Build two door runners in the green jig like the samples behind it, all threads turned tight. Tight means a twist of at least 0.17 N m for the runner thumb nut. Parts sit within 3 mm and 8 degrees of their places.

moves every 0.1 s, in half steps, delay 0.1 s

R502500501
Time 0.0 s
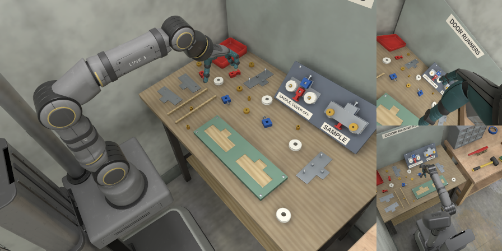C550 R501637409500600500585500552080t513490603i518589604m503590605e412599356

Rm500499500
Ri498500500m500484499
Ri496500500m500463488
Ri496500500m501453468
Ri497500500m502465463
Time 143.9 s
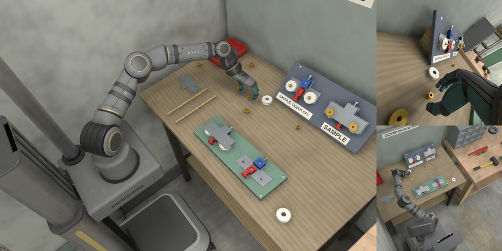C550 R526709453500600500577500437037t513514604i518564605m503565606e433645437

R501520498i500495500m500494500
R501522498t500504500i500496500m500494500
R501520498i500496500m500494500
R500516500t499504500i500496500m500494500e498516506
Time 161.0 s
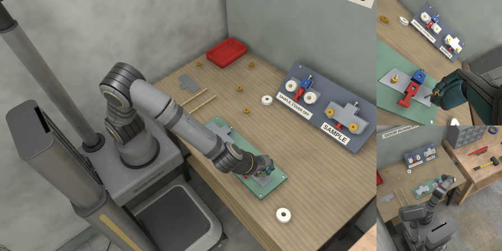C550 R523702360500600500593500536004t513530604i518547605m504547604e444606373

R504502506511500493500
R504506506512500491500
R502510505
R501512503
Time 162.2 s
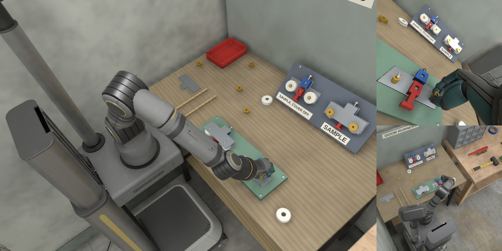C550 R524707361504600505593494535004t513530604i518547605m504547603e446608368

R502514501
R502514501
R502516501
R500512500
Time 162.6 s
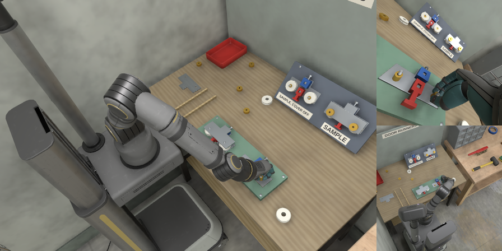C550 R524709361504600505593494535004t513530604i518547605m504547603e447609367

hold
hold
Rt503511496i499490496m500498499
Rt503513496i498489496m500497499
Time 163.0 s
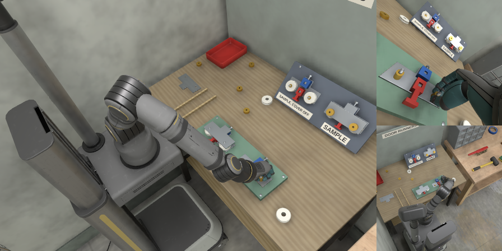C550 R524710361504600505593494536004t513530604i518547605m504547603e447610366

Rt503515495i498488495m500496498
Rt502511496i499491496m500497499
Rt501504499i500497499m500499500
R502500501t500499500i501500500m500501500
Rt500499500i501501500m500502500
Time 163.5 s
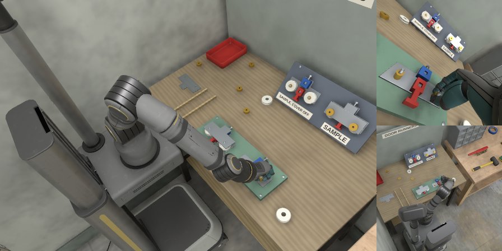C550 R524710361504600505593494536005t513529604i518547605m503546604e447610366

Rt500498500i501502500m500503500
R501498503t500498500i500502500m500503500
R499496502t500494500i500507500m500506501
R500486500t500488500i500513500m500512501
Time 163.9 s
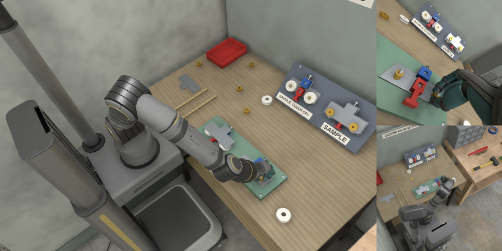C550 R524710361504600505593494535010t513527604i519550605m503550603e447610366

R500474500t500484500i500517500m500517501
R503452499t500482500i499519500m500519501
R505438493500498500500t500482500i499517500m500518501
R514438473499492502500t500489500
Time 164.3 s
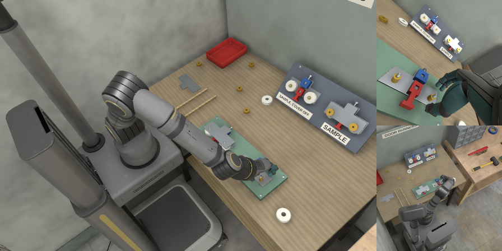C550 R524705361504600505593494535048t513509604i518570606m503570605e446608368

R524450447497486503500i500506500
R538470414494478504500
R547488389494472504500
R549506382492470504500
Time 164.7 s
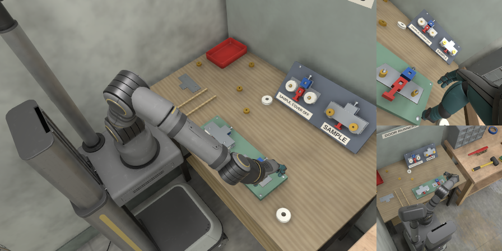C550 R528697351502600504590496544065t513501604i518579606m503578606e447608369

R545520389492472504500
R535540417495478502500
R524556445496486501500
R512558472
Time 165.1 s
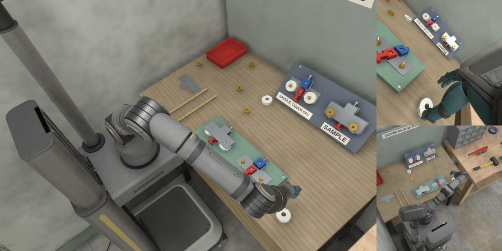C550 R535701334500600501582500557065t513500604i518579606m503578606e456621358

R506548489
R503528499
hold
hold
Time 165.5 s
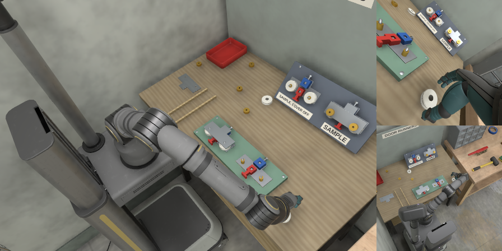C550 R536709332500600500581500558065t513500604i518579606m503578606e460627354

R500500500
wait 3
R500504500t500504500i500498500m500498500
R500510500t500506500i500496500m500495500
R500518500t500506500
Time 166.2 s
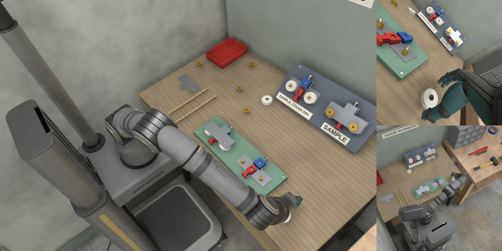C550 R536709331500600500581500558064t513501604i518578606m503578606e460627354

R499522502t500506500i500496500m500495500
R499522502t500505500i500496500m500495500
R499518502t499505500i500496500m500495500
Rt499505500i500496500m500495500
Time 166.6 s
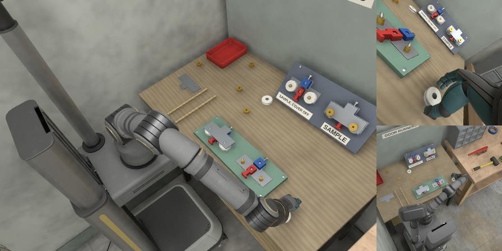C550 R536712331500600500581500558051t513508604i518573606m503572606e460629353

R502504501t500504500i500496500m500494500
Rt500504500i500495500m500494500
Rt500504500i500495500m500494500
Ri500495500m500494500
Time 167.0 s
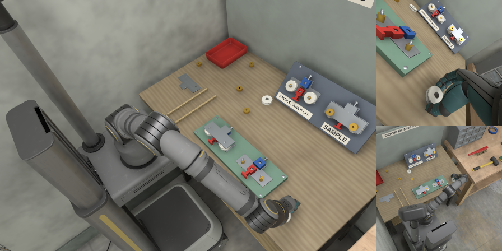C550 R536714331500600500581500558040t513513604i518568606m503565606e460629353

Rt500499500i500495500m500500499
Ri500494500
Rt500501500i500499500m500498499
Rt501514498i500493498m500494499
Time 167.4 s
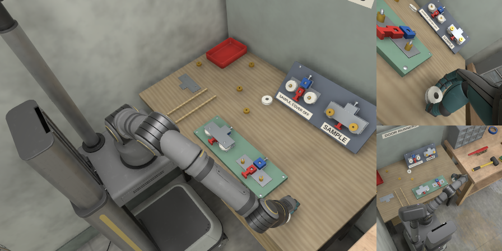C550 R536714331500600500581500558038t513512604i518563606m503563605e460629353

Rt502525495i499487497m501490498
Rt502528493i499484496m501490498
Rt502528492m501490497
R499494502t502528492i499483495m500489497
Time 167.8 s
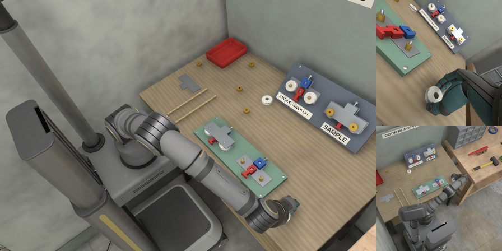C550 R536714331500600500581500558034t513515604i518562605m504561605e460629353

R499482502i499482495
R499460502t502529491m500488496
R502434501
R498422512501500504500t502530491i500481495
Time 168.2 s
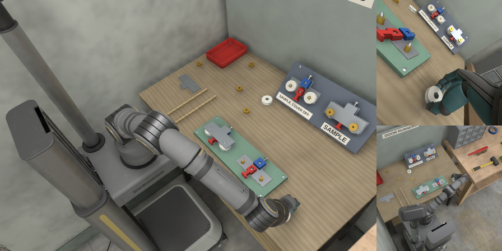C550 R536711331500600500581500558033t513515605i517562605m503561605e460628354

R493422530500500506500t502530490
R486440563500500513500
R476464600499500519500
R471482621499500525500
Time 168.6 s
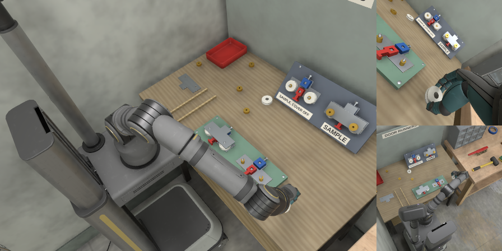C550 R535699335497600500581502558033t513515604i518562605m503561605e458621359

R468494629501500528500
R470502611500500523500
R479508582500498517500
R487514548
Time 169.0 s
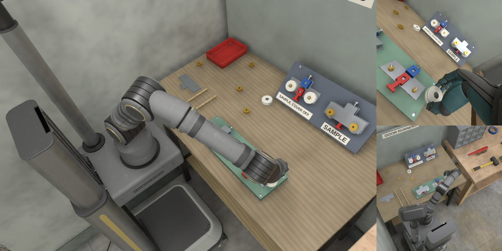C550 R530697355483599500580514558033t513515604i518562605m503561605e455613369

R496522524
R499522508501500503500
hold
hold
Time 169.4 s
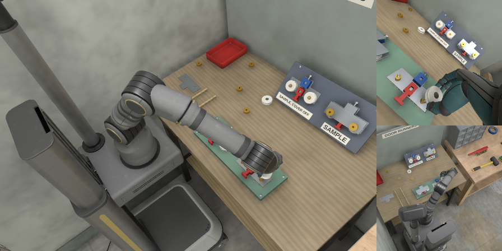C550 R528700361479598499579517559033t513515604i518562605m503561605e456613371

hold
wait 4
R497500501498500499500
R493502502
R489502502496500499500
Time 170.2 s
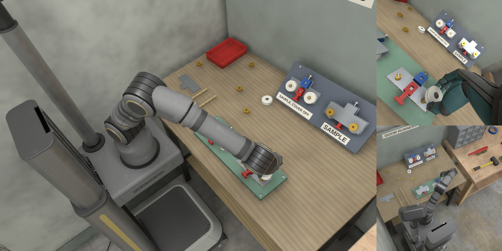C550 R528701361479598500579517559033t513515604i518562605m503561605e456613371

R487504502
R489506500499500497500
R496508501
R498510499
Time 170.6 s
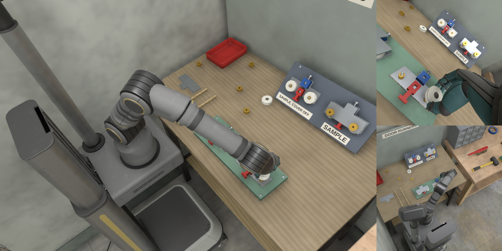C550 R526702361480598498579517558033t513515604i518562605m503561605e455612371

R500510500
R500510500
R501510503
R501510503
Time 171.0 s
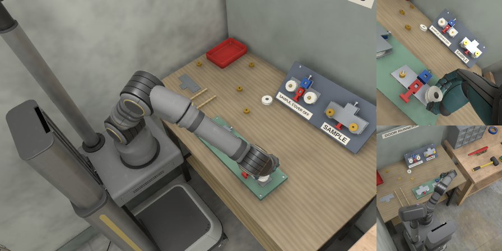C550 R526703361480598498579517558033t513515604i518562605m503561605e455612371

R502512501
R500510500
R500508500
R497504501
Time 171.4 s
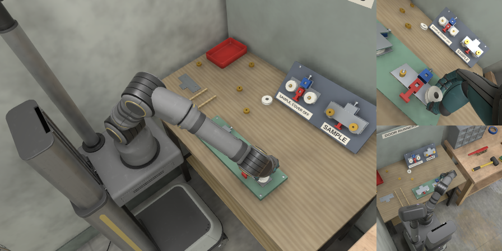C550 R526705361480598498579517558033t513515604i518562605m503561605e456613370

R497504501
R496502501
R496502501
R496502501498500493500
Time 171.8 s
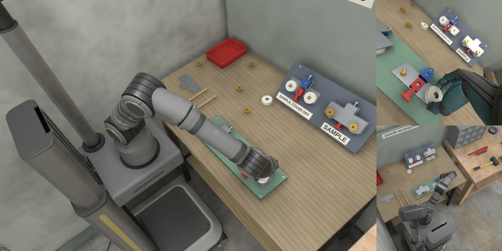C550 R525706361480598498579517558033t513515604i518562605m503561605e456613370

R496502501499500485500
R496502501500500477500
R496502501501500475500
R496506501501500475500
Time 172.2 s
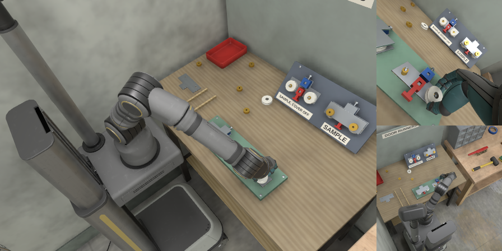C550 R525707361487599498580512558033t513515604i518562605m503561605e453612370

R497510501501500479500
R497512501501500485500
R499512502
R502512501
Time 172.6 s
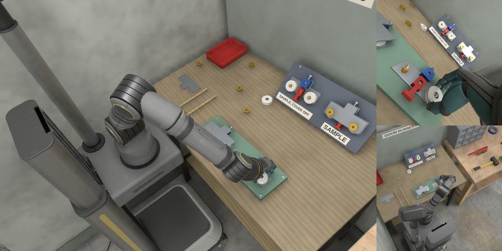C550 R524708361500600499581501558033t513515604i518562605m503561605e450611367

R502512501
hold
hold
hold
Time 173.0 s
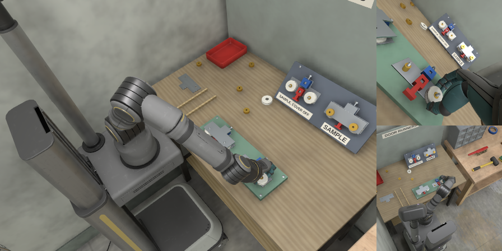C550 R524710361501600499581500558033t513515604i518562605m503561605e450611366

hold
Rt502519496i499488498m501492498
R500502500t500503500i500498500m500499500
R500500500t500499500i500501500m500501500
Rt500499500i500501500m500501500
Rt500499500i500502500m500502500
R500496500t500498500i500502500m500502500
R501486503t500494500i500507500m500507500
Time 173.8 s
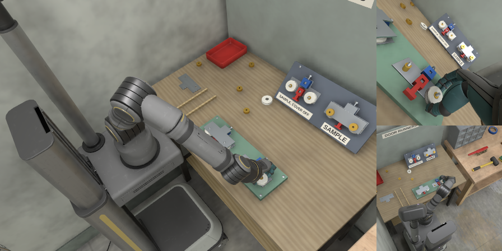C550 R524710361501600499581500558038t513512605i518564606m503563606e450611366

R501472503t500490500i500512500m500512500
R502452505500498500500t500489500i499513500m500513500
R504436512500496500500i499508500
R508440537500488500500
